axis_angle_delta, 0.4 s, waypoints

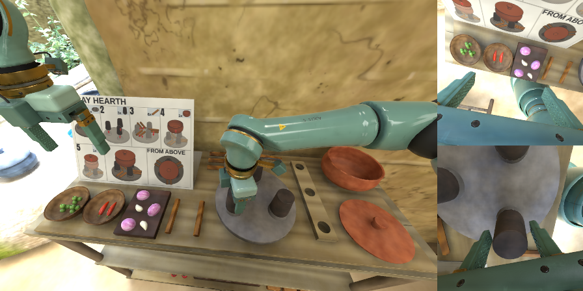R 420 -21 896, 0 1 -100, -97 -25 0, 62. L 406 323 1071, 0 0 -100, 0 -100 0, 109. Base. Head 5 41. Camera 192 7 1283, 75 6 -66, 8 -100 0

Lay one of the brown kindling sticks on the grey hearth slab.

right position: 0.2 -2.0 6.0; rotation: 0.41 -0.90 0.15 0.1
left position: 0.4 -5.0 -6.0; gripper: 3.1
base: 0.0 0.0 0.0
